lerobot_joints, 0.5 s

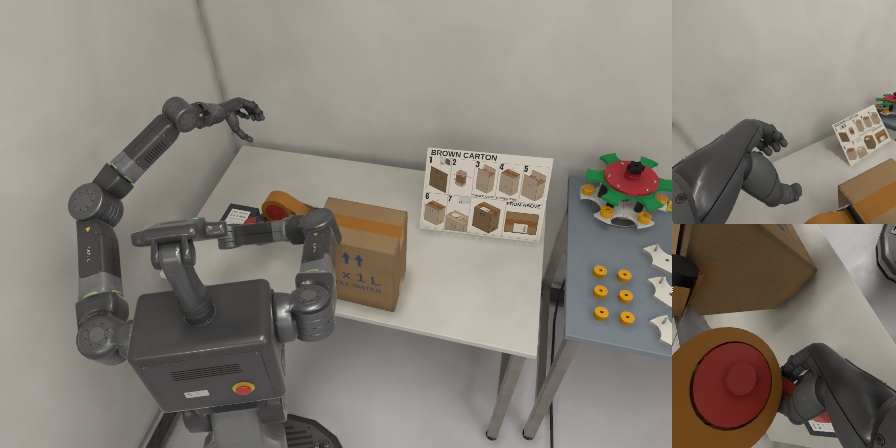R joints 77 11 -102 81 31 -94 -99, 594 -98 966, 95 -28 -11, -21 -37 -90, 16, tips 10 27 124, 22 58 124, 4 60 125, -13 61 122, -28 61 110. L joints 110 11 -78 63 96 -52 34, 579 -116 1342, 3 -53 -85, -84 45 -31, 58, tips 15 -11 125, 21 -83 125, 4 -83 125, -12 -84 121, -26 -82 111. Torso joints 361. Base. Camera -660 -279 2228, 69 -2 -73, -10 -99 -7
{"right_j1.pos": 76.8, "right_j2.pos": 10.6, "right_j3.pos": -101.6, "right_j4.pos": 80.8, "right_j5.pos": 30.9, "right_j6.pos": -93.6, "right_j7.pos": -98.7, "right_grip.pos": 17, "right_thumb_x.pos": 10.0, "right_thumb_y.pos": 27.4, "right_thumb_z.pos": 123.9, "right_index_x.pos": 22.0, "right_index_y.pos": 57.8, "right_index_z.pos": 124.4, "right_middle_x.pos": 4.3, "right_middle_y.pos": 59.6, "right_middle_z.pos": 125.0, "right_ring_x.pos": -13.3, "right_ring_y.pos": 60.5, "right_ring_z.pos": 121.7, "right_little_x.pos": -27.8, "right_little_y.pos": 61.4, "right_little_z.pos": 109.7, "left_j1.pos": 109.6, "left_j2.pos": 10.5, "left_j3.pos": -78.0, "left_j4.pos": 62.7, "left_j5.pos": 96.3, "left_j6.pos": -51.7, "left_j7.pos": 33.9, "left_grip.pos": 60, "left_thumb_x.pos": 15.0, "left_thumb_y.pos": -10.6, "left_thumb_z.pos": 124.6, "left_index_x.pos": 20.9, "left_index_y.pos": -83.4, "left_index_z.pos": 125.3, "left_middle_x.pos": 4.4, "left_middle_y.pos": -83.0, "left_middle_z.pos": 125.0, "left_ring_x.pos": -12.4, "left_ring_y.pos": -83.8, "left_ring_z.pos": 121.2, "left_little_x.pos": -26.4, "left_little_y.pos": -82.5, "left_little_z.pos": 110.9, "t1.pos": 361.3, "forward.pos": 0.0, "left.pos": 0.0, "turn_left.pos": 0.0}

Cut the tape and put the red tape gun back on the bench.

{"right_j1.pos": 73.6, "right_j2.pos": 13.7, "right_j3.pos": -101.0, "right_j4.pos": 83.2, "right_j5.pos": 26.0, "right_j6.pos": -88.0, "right_j7.pos": -91.7, "right_grip.pos": 1, "right_thumb_x.pos": 11.9, "right_thumb_y.pos": 58.5, "right_thumb_z.pos": 112.0, "right_index_x.pos": 20.8, "right_index_y.pos": 51.5, "right_index_z.pos": 122.6, "right_middle_x.pos": 5.0, "right_middle_y.pos": 52.8, "right_middle_z.pos": 122.6, "right_ring_x.pos": -11.4, "right_ring_y.pos": 53.2, "right_ring_z.pos": 117.8, "right_little_x.pos": -27.1, "right_little_y.pos": 57.4, "right_little_z.pos": 108.3, "left_j1.pos": 109.6, "left_j2.pos": 10.5, "left_j3.pos": -78.0, "left_j4.pos": 62.7, "left_j5.pos": 96.2, "left_j6.pos": -51.7, "left_j7.pos": 34.0, "left_grip.pos": 60, "left_thumb_x.pos": 15.5, "left_thumb_y.pos": -11.0, "left_thumb_z.pos": 123.9, "left_index_x.pos": 20.8, "left_index_y.pos": -82.7, "left_index_z.pos": 125.3, "left_middle_x.pos": 4.4, "left_middle_y.pos": -83.2, "left_middle_z.pos": 125.0, "left_ring_x.pos": -12.8, "left_ring_y.pos": -83.4, "left_ring_z.pos": 121.1, "left_little_x.pos": -27.8, "left_little_y.pos": -86.2, "left_little_z.pos": 109.3, "t1.pos": 361.3, "forward.pos": -0.1, "left.pos": 0.1, "turn_left.pos": 0.0}
